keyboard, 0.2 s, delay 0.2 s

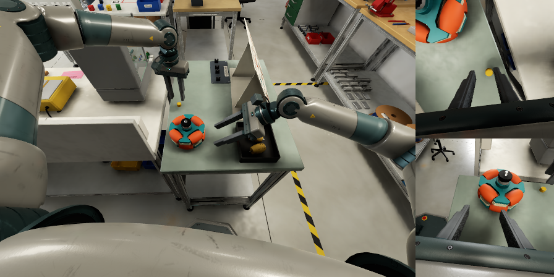R 39 495 349, -76 65 4, 5 0 100, 69. L -140 510 573, 1 100 -1, -97 1 23, 42. Base. Head 8 56. Camera 590, 0 83 55, 100 0 0

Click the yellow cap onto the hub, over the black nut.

R> s1 L> f2 w1
